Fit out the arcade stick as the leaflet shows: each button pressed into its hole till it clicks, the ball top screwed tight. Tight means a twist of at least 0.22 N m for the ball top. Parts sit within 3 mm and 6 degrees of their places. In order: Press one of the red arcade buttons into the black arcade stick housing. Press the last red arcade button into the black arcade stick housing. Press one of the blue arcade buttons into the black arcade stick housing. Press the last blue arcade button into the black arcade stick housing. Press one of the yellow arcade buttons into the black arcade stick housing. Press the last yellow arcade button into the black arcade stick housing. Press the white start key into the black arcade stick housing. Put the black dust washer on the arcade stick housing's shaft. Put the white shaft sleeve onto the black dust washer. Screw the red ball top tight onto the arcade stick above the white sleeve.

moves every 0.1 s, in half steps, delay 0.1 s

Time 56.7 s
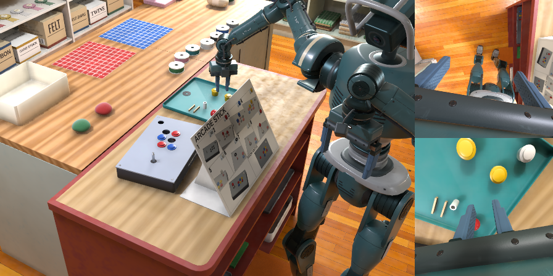C537 R519762677499600501598501519029e576661660 L583677458499600500435500576110e644654426

R531524544
R516518524
hold
R502502501
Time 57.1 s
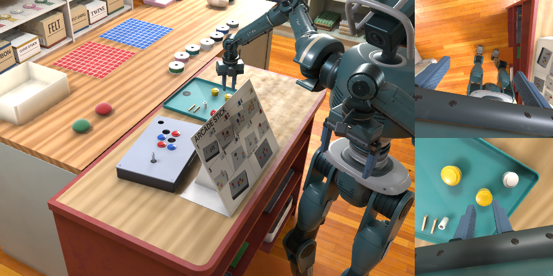C537 R525766685499600501598501519029e580665661 L583677458499600500435500576110e644654426

R500500500
hold
R500508500
R500524500
R499532502
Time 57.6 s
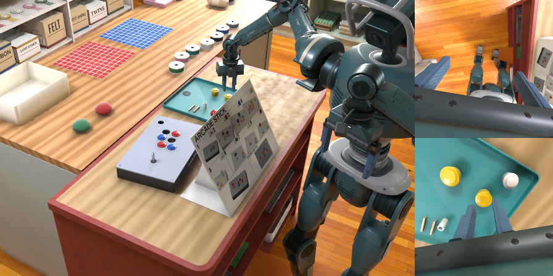C537 R525767685499600501598500519029e580665661 L583677458499600500435500576110e644654426

R499528502
R500522500
R500518500
R500512500
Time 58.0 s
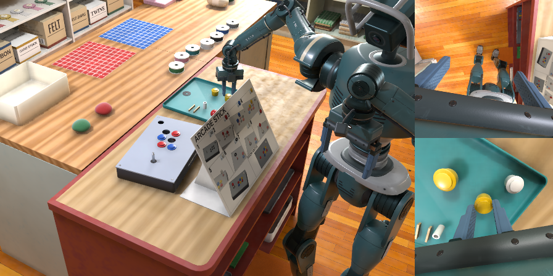C537 R525773685499600501598500519029e577669662 L583677458499600500435500576110e644654426

hold
R500504500500500500483
hold
hold
